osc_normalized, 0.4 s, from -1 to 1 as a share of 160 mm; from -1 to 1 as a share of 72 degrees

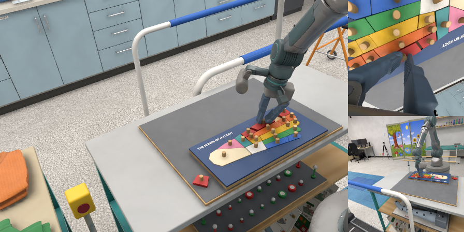R 489 -65 849, 15 18 -97, 63 74 24, 11. Base. Camera -133 571 1508, 73 -36 -58, -51 -85 -11

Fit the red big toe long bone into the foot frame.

[0.001, 0.047, -0.020, 0.000, 0.000, 0.000, 0.81, 0.000, 0.000, 0.000]
